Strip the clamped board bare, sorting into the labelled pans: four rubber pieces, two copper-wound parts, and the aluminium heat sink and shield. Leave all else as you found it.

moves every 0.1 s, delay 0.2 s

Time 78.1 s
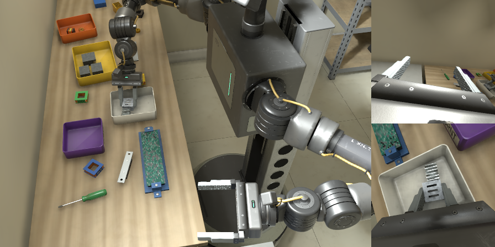C549 R437758495498585447400501504045e446690592 L500680343400507504504501600110e631682356

hold
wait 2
R500487500
R500472501500500501516e500480503
R502455501e500469503
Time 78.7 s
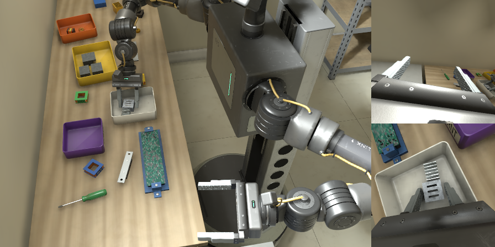C549 R438759495498585447400501504054e446689591 L501680343400507504504501600110e631682356

R507447503500500500540
R519448508500499499536
R530457514500499499533
R533472516500500500500e515478516
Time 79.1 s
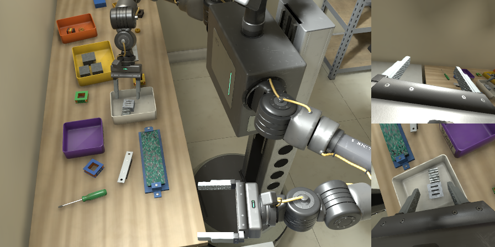C549 R439742495498585447400500504084e447677594 L501680343400507504504501600110e631682356

R528484513e514476515
R517494508e509483508
Re504491503
R501500500
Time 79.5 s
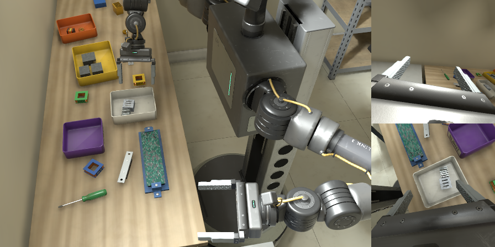C549 R450732501497585447400499504110e452669599 L501680343400507504504501600110e631682356

hold
hold
hold
hold
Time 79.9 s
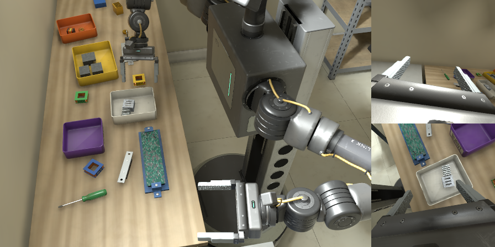C549 R451732501498585447400500504110e452668599 L500680343400507504504501600110e631682356

hold
hold
hold
hold
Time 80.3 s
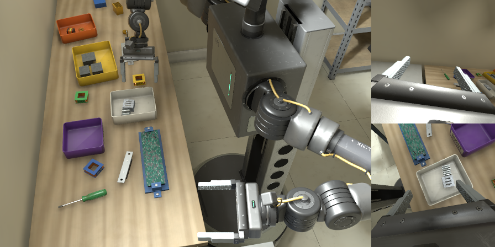C549 R451732501498585447400500504110e452668599 L501680343400507504504501600110e631682356

hold
hold
hold
hold
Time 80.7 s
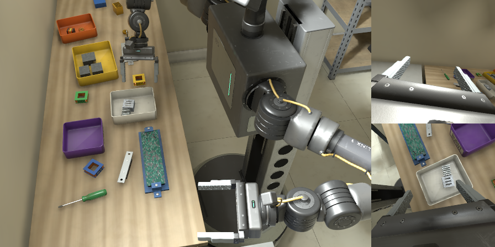C549 R451732501498585447400500504110e452668599 L501680343400507504504501600110e631682356

done
